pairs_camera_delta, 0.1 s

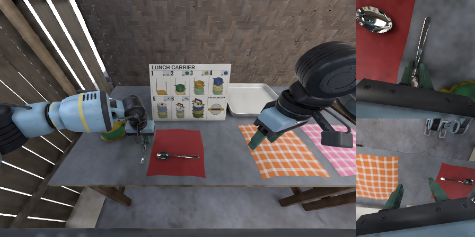R 244 66 342, 0 69 72, -94 25 -24, 61. L -157 107 570, 0 69 72, -100 2 -1, 16. Base. Head 0 46. Camera 1305, 0 -70 -72

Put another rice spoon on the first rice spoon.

R: position x=+0 y=+0 z=+0 | L: position x=+0 y=+0 z=+0 rotation rx=+0.0 ry=-0.1 rz=+0.1 grip=-16 | base forward=+0 left=+0 turn_left=+0.0
